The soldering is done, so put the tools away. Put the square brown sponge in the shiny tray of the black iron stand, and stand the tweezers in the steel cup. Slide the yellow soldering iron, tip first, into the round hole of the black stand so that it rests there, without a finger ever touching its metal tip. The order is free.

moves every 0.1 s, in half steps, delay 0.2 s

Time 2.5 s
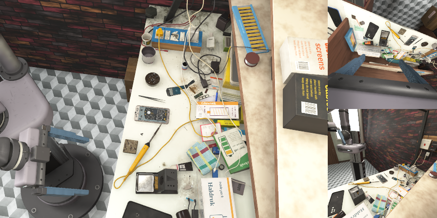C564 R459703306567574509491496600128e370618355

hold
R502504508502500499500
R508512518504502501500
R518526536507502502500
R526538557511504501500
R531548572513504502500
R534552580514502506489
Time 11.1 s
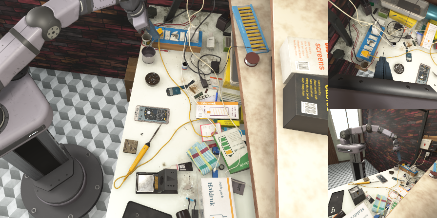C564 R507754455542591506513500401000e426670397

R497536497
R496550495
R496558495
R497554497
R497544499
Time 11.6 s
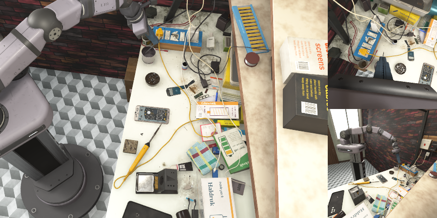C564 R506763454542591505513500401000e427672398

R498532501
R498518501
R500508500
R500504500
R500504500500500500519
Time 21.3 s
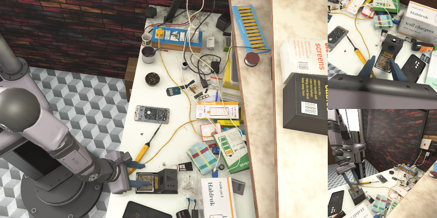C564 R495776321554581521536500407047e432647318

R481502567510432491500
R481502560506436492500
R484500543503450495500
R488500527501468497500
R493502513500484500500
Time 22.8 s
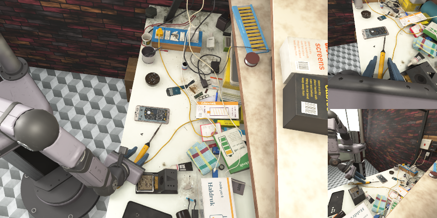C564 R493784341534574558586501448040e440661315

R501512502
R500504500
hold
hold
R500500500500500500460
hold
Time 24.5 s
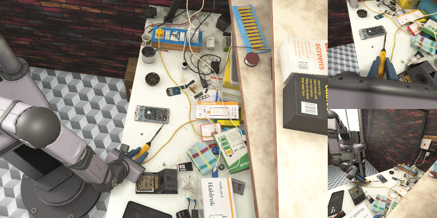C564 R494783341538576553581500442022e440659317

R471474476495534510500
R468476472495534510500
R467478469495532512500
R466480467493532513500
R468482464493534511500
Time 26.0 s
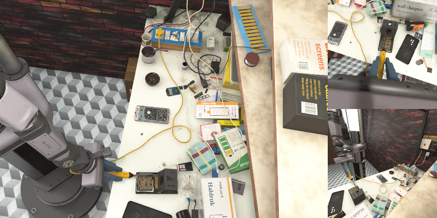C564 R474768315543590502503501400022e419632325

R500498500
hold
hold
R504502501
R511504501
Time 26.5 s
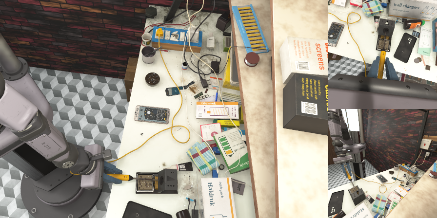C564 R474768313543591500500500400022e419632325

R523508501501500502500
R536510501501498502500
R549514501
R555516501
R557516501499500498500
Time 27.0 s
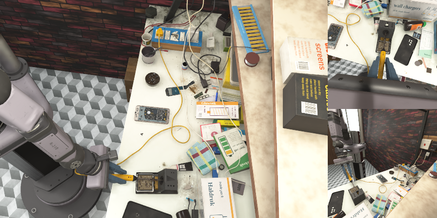C564 R479769313542591501501501400022e422634325

R556516499
R550516499500500494500
R542514499501500491500
R530510501501500489500
R519510500499500490500
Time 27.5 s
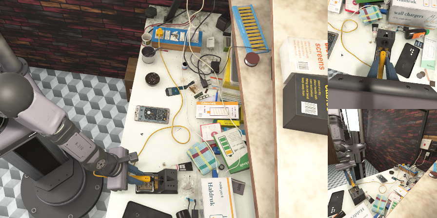C564 R494775313543590501501500400022e431642325

R514506498499500492500
R508504498498500494500
hold
R500500500500500500514
hold
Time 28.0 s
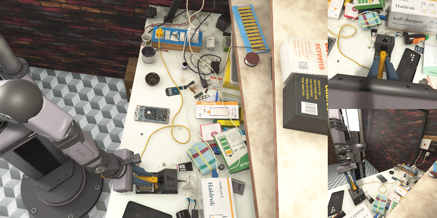C564 R499777313550587501501500400022e434646324

hold
hold
hold
hold
R498494501
R496484499500500500503
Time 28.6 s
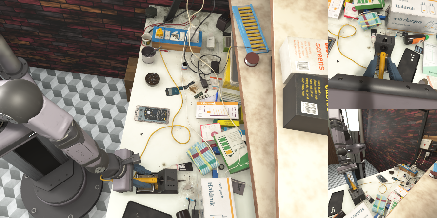C564 R499777313550587501501500400036e434646324

R489466499496500501500
R485450499494500500513
R483432499489500499500
R478422497488500502515
R479422498487500500500
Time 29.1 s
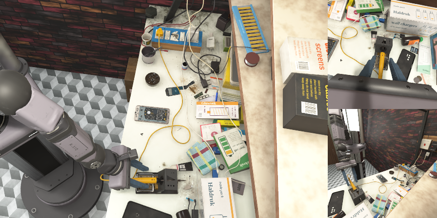C564 R497768313550586498501497400051e429640326

R480432498489500499505
R485452499492500501500
R491470499494500500500
R497486499
hold
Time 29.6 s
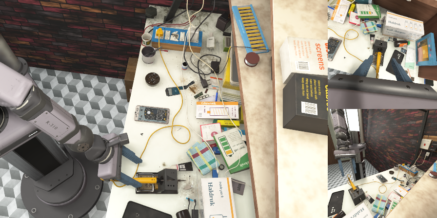C564 R492750312550586489501487401070e415627333

hold
hold
hold
hold
hold
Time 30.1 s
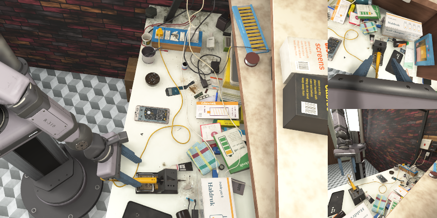C564 R492749312550586488501486401070e413626334

hold
hold
hold
hold
hold
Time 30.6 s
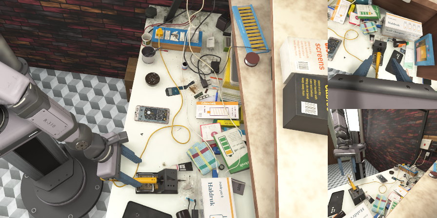C564 R492749312550586488501486401070e413626334

done
